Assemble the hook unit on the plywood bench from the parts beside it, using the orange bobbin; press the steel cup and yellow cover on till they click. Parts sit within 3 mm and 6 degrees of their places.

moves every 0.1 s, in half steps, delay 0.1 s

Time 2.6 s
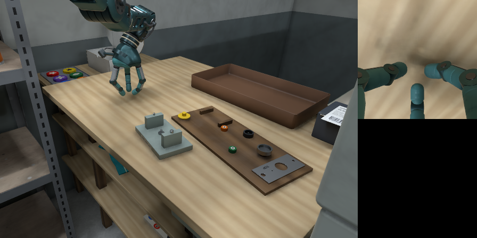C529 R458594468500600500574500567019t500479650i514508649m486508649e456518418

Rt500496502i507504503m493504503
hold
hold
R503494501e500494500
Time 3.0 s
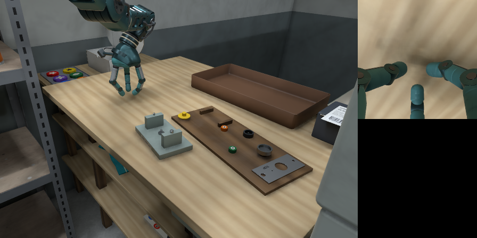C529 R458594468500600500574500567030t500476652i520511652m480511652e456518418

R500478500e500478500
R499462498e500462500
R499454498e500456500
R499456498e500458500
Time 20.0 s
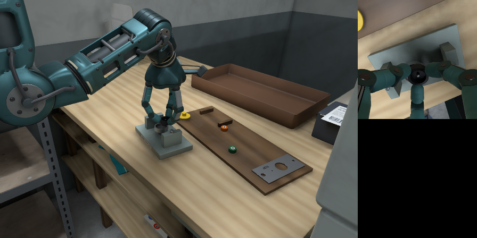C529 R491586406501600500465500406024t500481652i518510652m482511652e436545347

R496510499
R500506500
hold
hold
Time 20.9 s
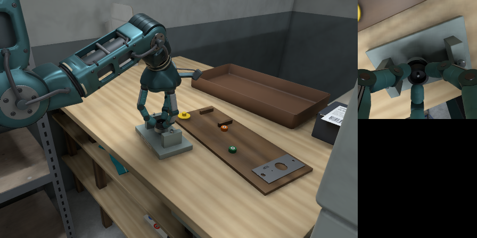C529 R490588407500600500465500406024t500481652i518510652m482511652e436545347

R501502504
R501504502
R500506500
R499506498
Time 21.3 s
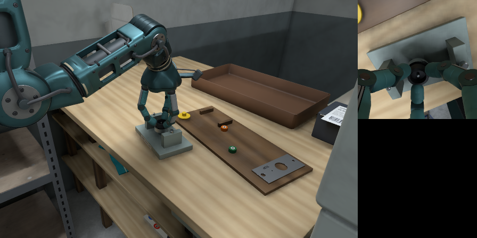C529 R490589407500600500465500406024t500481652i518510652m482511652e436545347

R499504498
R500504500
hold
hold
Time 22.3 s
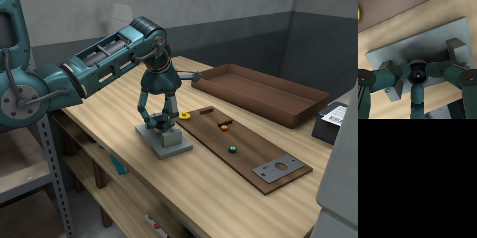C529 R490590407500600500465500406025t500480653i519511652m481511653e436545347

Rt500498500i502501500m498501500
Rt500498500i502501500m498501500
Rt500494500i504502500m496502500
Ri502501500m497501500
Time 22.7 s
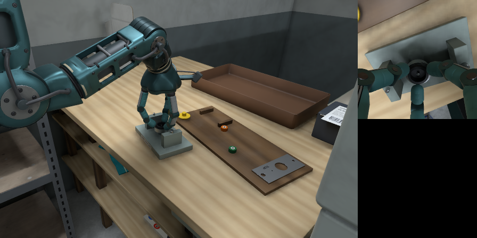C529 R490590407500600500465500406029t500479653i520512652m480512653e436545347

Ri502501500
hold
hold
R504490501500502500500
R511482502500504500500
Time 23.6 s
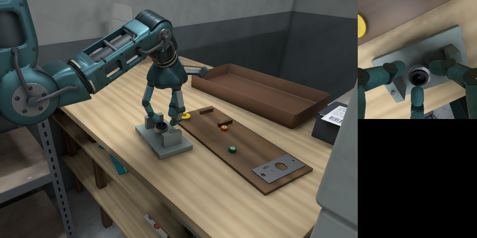C529 R497585409500600500459500409034t500475653i522513652m478513653e442545352

R583502519500524500500t500501500i499499500m501499500
R592512520500526500500t500503499i497498499m503498499
R595518521500526500500t500499501i502501502m498501502
R592518520499526498500m498501501
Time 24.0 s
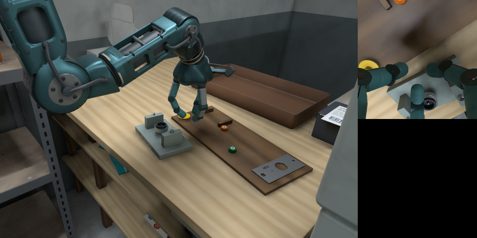C529 R515586412499600500444500417026t500478651i518511651m482510651e455543361

R579516518499522498500
R565514515499518498500
R549510512501514497500
R535506509501510497500
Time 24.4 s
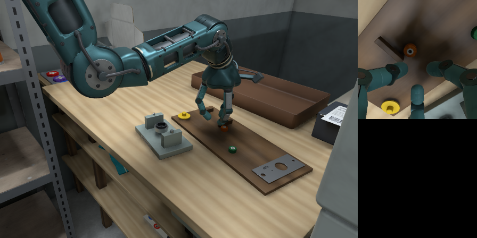C529 R529590415499600499433499426029t500477652i520512653m480512652e463540366

R518504504
R504502501500502500500
hold
hold
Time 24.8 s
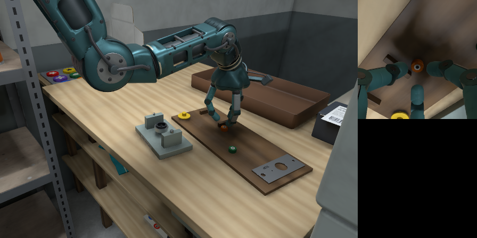C529 R534591416500600500429500429030t500477652i520512653m480512652e467538368

R500508500
R500516500
R500520500
R500520500t500502500i497498500m502499500
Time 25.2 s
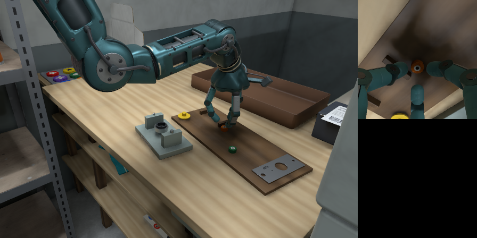C529 R534592416500600500429500430030t500477652i520512653m480512652e467538368

R500518500t500505500i495497500m504498500
R500518500m504498500
Rt500505500i495497500m504497500
R500504500t500505500i495497500m504497500
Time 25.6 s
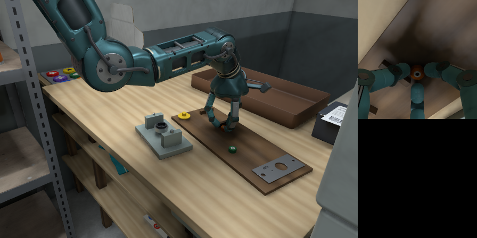C529 R534597416500600500429500430021t500481652i516509653m483510653e466538368

Ri495497500m504497500
Rt500501500i498499499m501499499
Rt500503498i494497496m505497497
Rt500504498i493496496m506496497
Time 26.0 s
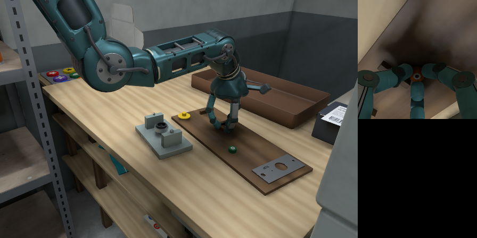C529 R534597416500600500429500430016t500484653i513508653m485509653e466538368

R497500499t500504498i494497497
R493490498500498500500
R484480497500496500500
R470474494500492500500m505497497
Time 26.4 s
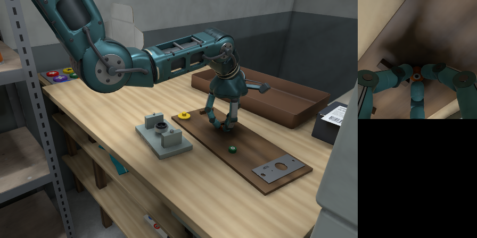C529 R532595416500600500430500429015t500484652i513507653m486508653e465539367

R455472488500488500500
R438468486500482500500
R424466483500478500500
R412470479500474500500
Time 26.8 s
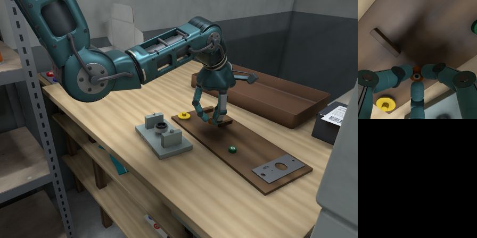C529 R520588414501600500439500421015t500484652i513507653m486508652e456542362

R407478478501474502500
R405486479499474503500
R412490479498474501500
R423498481498478501500
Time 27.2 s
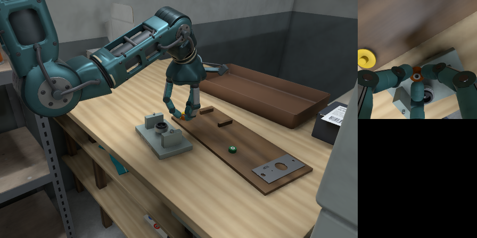C529 R501584409501600500455500410015t500484652i513507653m486508652e443545353

R440504486501484502500
R456508490501488502500
R472510493501492502500
R486510497
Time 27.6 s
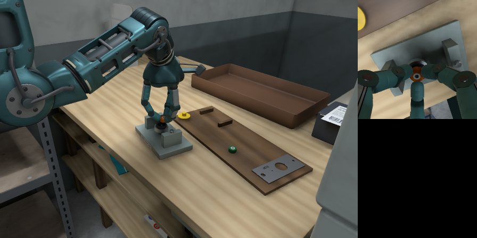C529 R491585407501600500464500407015t500484652i513507653m486508652e438545348

R496510499499498503500
hold
R503502501500500500500
hold
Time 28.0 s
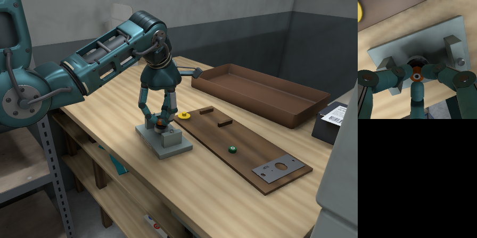C529 R490587407500600500465500406015t500484652i513507653m486508652e437545347

hold
R499500498
hold
R499502498
R500504500
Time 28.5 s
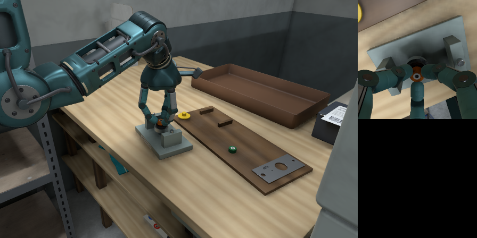C529 R490587407500600500465500406015t500484652i513507653m486508652e436545347

R500506500
R500506500
R500504500t500504498i495496498m504496498
R500504500
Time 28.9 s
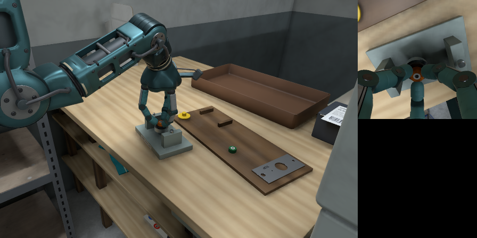C529 R490588407500600500465500406015t500484652i513507653m486508652e436545347

hold
hold
hold
hold
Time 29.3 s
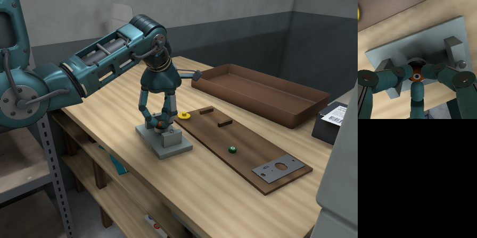C529 R490588407500600500465500406015t500484652i513507653m486508652e436545347

Rt500502499i498498499m502498499
Rt500499500i499500500m501500500
Ri501500500m499500500
Rt500498500i502501500m498501500
Rt500498500i502501500
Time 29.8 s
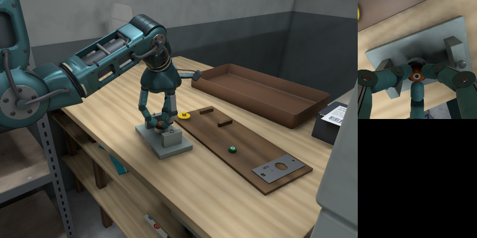C529 R490588407500600500465500406017t500483652i514508653m485509653e436545347

Rt500497500i503501500m497501500
Rt500497500i505503500m497502500
Rt500497500
Ri503502499
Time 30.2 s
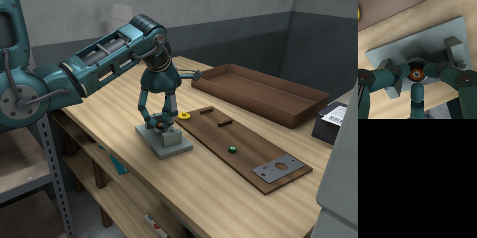C529 R490589407500600500465500406023t500480652i517510653m482510653e436545347

hold
R504494499
R508486497500502500500
R519478493500504500500
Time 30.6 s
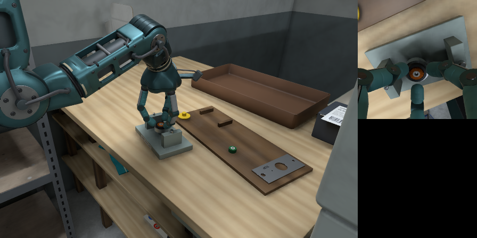C529 R490588406500600500465500406028t500478652i519511652m481511653e436545347

R532476488500508500500
R551478482500512500500t500494500i505503500m495503500
R567482478500516500500t500489500i510506500m490506500
R580490473500520500500t500484500i514508500m486508500
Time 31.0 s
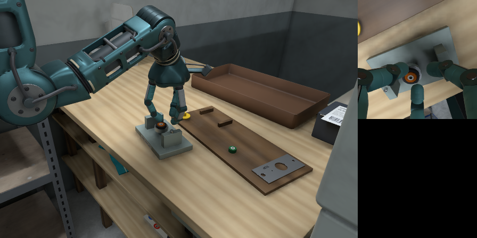C529 R497583404500600500460500408030t500477652i520512652m480512653e439545350

R593500469499524498500t500487500i512507500m488507500
R598510465497524499500i507504500
R598512465500524500500
R598512465500524500500
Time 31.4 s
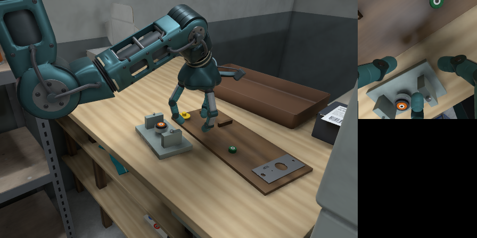C529 R515583397500600500446500416062t500460652i534520652m466520653e449544354

R600512464499524498500
R598510465499524498500
R598510465499524498500
R598512465499524498500
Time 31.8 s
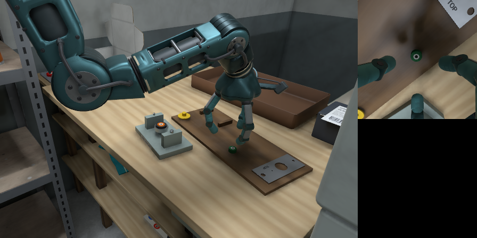C529 R538586389499600500430500428064t500460652i535520652m465520653e466540357

R597514467499524498500
R589512470499522498500
R575510473499520498500
R558510479499516498500
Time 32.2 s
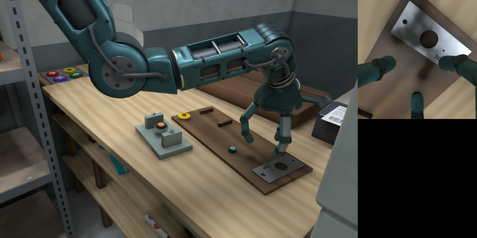C529 R558589381499600500419499441064t500460652i535520652m465520653e481533357

R541508485499510498500
R524504491499506498500
R511502496
hold
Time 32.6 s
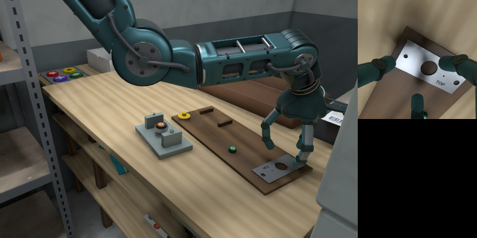C529 R566590378500600500415500447064t500460652i535520652m465520653e486530357

hold
hold
R498504501
R498510501
R500516500
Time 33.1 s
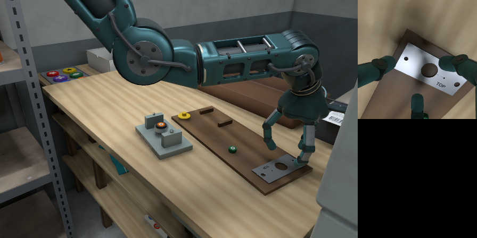C529 R566591378500600500415500447064t500460652i535520652m465520653e486530357

R500520500
R500522500
R499522498
R499518498
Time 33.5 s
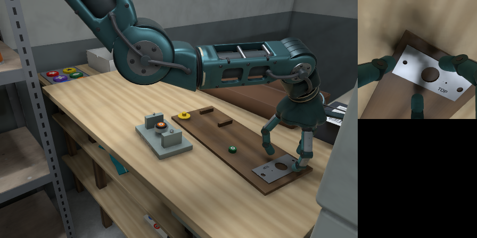C529 R566595378500600500415500447064t500460652i535520652m465520653e486530357

R500512500
R500506500
hold
hold
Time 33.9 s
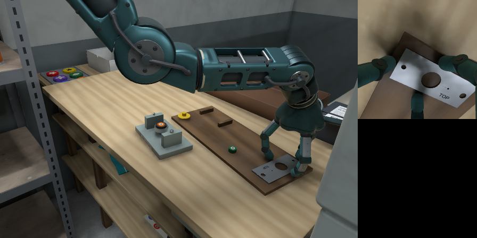C529 R566597378500600500415500447064t500460652i535520652m465520653e486530358

Rt500503500i498499500m503498500
Rt500505500i496498500m505497500
Rt500505500
Rt500505500i496498500m505497500
Rt500505500i496498500m505497500
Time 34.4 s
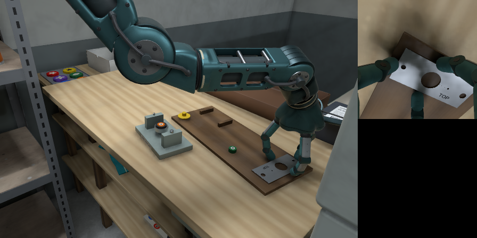C529 R566597378500600500415500447054t500465653i531518652m469518653e486530357

Rt500499500i496498500
Ri496498500m500500499
Rt500498500i496498500m499500500
Rt500503499i497499499m504498499
Rt500507499i494496498m509495498
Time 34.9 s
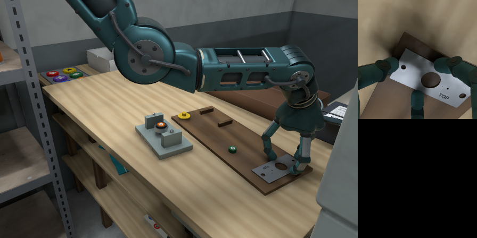C529 R566597378500600500415500447052t500464653i528516653m470517653e486530357

Rt500510497i491495496m512493496
Rt500507498
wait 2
R500500500
R500496500
R501492502i490494497
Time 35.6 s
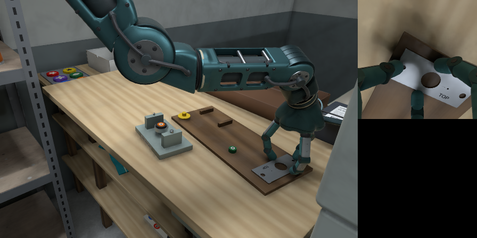C529 R565597378500600500415500447047t500471651i529517652m471517653e486530357

R501488502
R494482502500496500500
R485478505500492500500
R476474509500486500500
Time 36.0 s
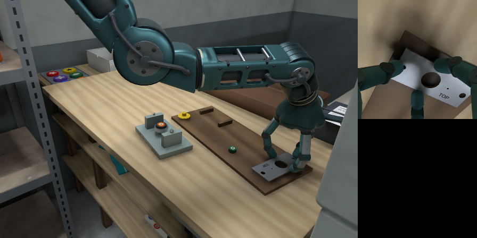C529 R565595378500600500416500445047t500471651i529517653m471517653e485531357

R465472515500480500500
R452472519500474500500
R441472525501468502500
R434478528501464502500
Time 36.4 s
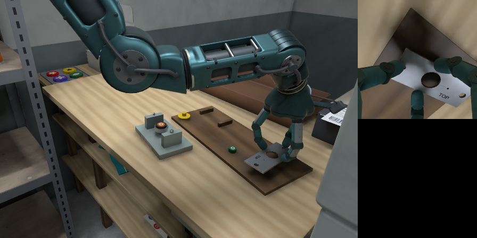C529 R556589382501600500426500433047t500471651i529517653m471517653e477535357

R432484529500462500500
R429490528500460500500
R429490528501460502500
R429490528499460503500
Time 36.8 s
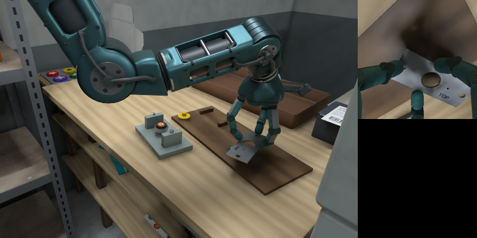C529 R542586388501600500448501415047t500471651i529517653m471517653e468539357

R428488530499460503500
R428490530501462502500
R429490528501462502500
R429488528501460502500
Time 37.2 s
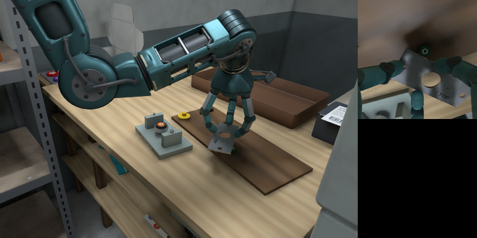C529 R529584394500600500471500404047t500471651i529517653m471517653e462541357

R430488530501460502500
R430490530500462500500
R429490528500462500500
R427490528501460502500
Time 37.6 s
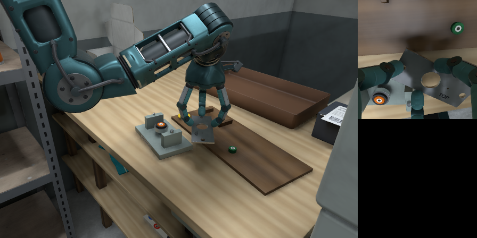C529 R514582400501600500499500400047t500471651i529517653m471517653e456543357

R428488530501460502500
R430492530499462503500
R433496526498464501500
R440502524500468500500
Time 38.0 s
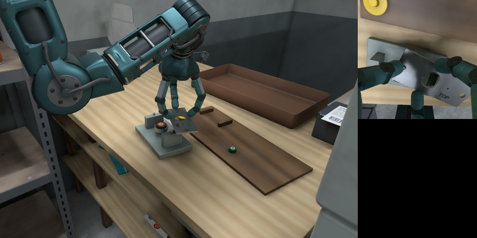C529 R497580407500600500531500405047t500471651i529517653m471517653e450544357

R450506520501472502500
R465510515501480502500
R476514509501486502500
R487512505
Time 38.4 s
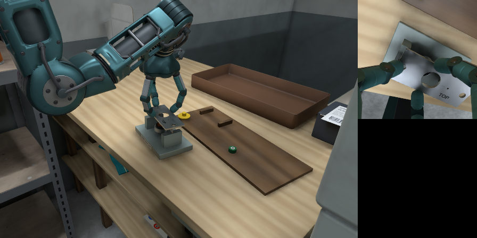C529 R488581411500600500547500412047t500471651i529517653m471517653e447544356

R496510501500498500500
hold
hold
hold
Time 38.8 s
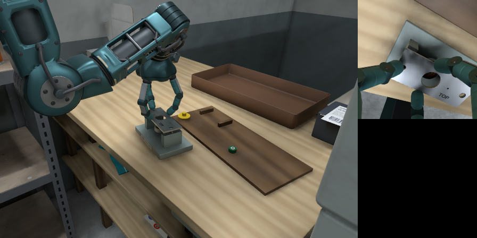C529 R487583412500600500549500413047t500471651i529517653m471517653e447544356

R502500499
R503502501
R501504502
R500506500
R499506498
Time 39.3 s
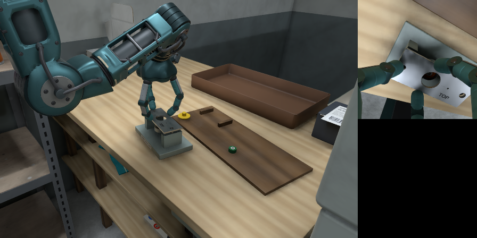C529 R487584412500600500549500413047t500471651i529517653m471517653e447544356

R500506500
R500506500
R500506500
R500504500
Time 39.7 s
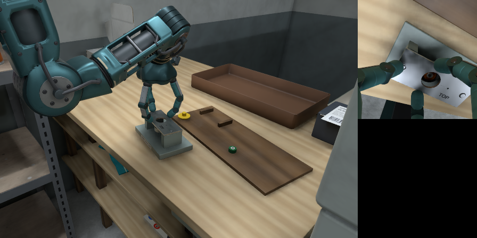C529 R487586412500600500549500413047t500471651i529517653m471517653e446544355

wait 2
Rt500502500i491495497m510494497
Rt500498500i496498498m504498498
Rt500493501i502501499m498501499
Rt500491501i504502500m496503500
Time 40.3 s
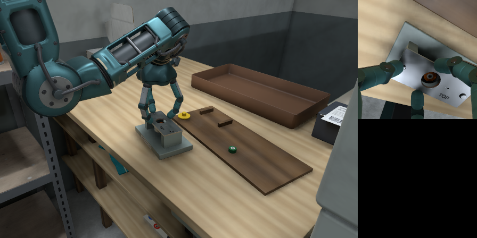C529 R487586412500600500549500413049t500469651i529517652m471517652e446544355

Ri505503500m495503500
hold
R501494502i502501500m499501500
R503484503
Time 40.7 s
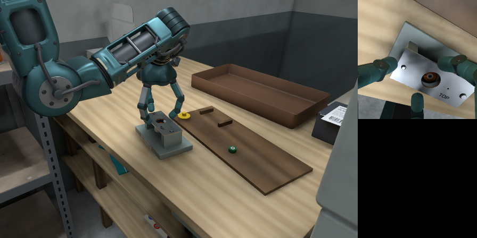C529 R487586412500600500549500413060t500462652i534519652m466519652e446544355

R510478509500504500500
R518480519500508500500
R527486533500510500500t500505500i496498500m504498500
R535492545500514500500t500510500i491495500m509495500
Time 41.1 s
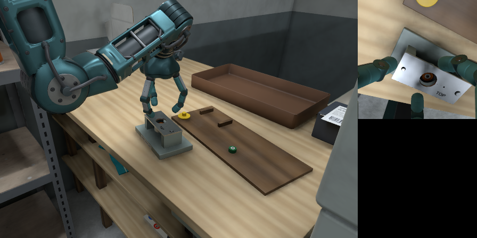C529 R489582414500600500546500411060t500462652i534519652m467519652e449544357

R543504555500518500500t500511500i490494500m510494500
R550522561500520500500t500511500i490494500m510494500
R549532559500520500500t500510500i490494500m509495500
R541532549502516499500t500503499i496498499m504498499
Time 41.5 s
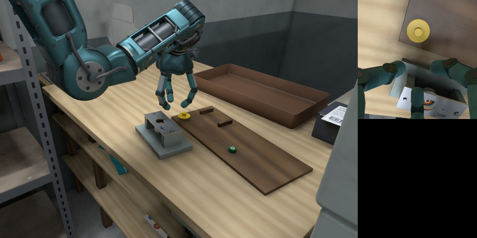C529 R500585427499600499533500405032t500477652i522512652m479512652e459541367

R530526536501512497500t500501500i499500500m501500500
R521522524501510497500i499500500m501500500
R512514515t500504500i495497499m504497499
Rt500501500i499499500m501499500
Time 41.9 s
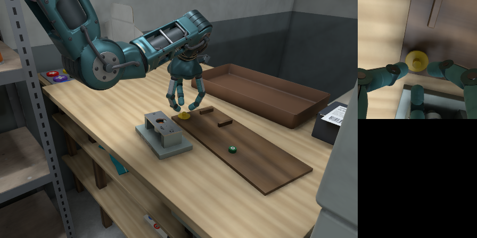C529 R505590433500600500526500403027t500478652i519511652m481511652e462539371

Rt500501500i499499500m501499500
Rt500503499i496497498m505497498
Rt500501500i499500500m501500500
R502504499t500503499i496498499m504498499
